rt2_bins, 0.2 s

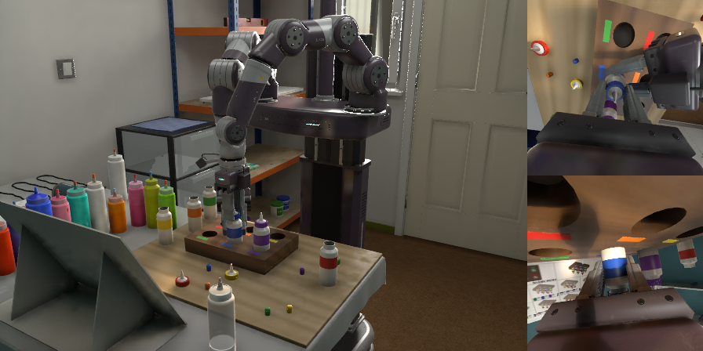R 445 -2 83, 66 51 -55, -61 80 1, 39. L 450 2 132, 0 0 -100, -100 -6 0, 32. Base. Camera 1358 728 597, -78 -54 -30, -57 82 -1

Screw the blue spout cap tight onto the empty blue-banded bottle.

0 128 128 128 128 128 128 177 128 128 129 127 128 37 197 128 128 128
